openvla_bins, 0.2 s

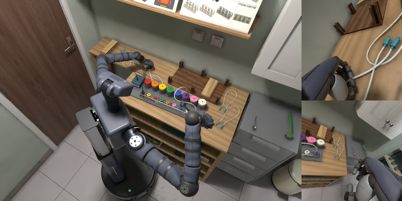R 279 139 1093, 3 58 82, 86 -43 27, 15, tips 17 26 107, 17 68 108, 6 44 74, -10 40 66, -22 39 60. L -9 -278 1848, 3 58 81, -97 21 -12, 0, tips 18 -37 107, 20 -51 108, 7 -44 64, -10 -41 57, -21 -40 52. Base. Camera 2204, -3 -58 -81

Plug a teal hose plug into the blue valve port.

128 128 128 128 128 128 41 128 128 128 128 128 128 128 128 128 128 128 128 128 128 128 127 115 112 128 128 128 0 128 128 128 128 128 128 128 128 128 128 127 127 128 127 127 128 128 128
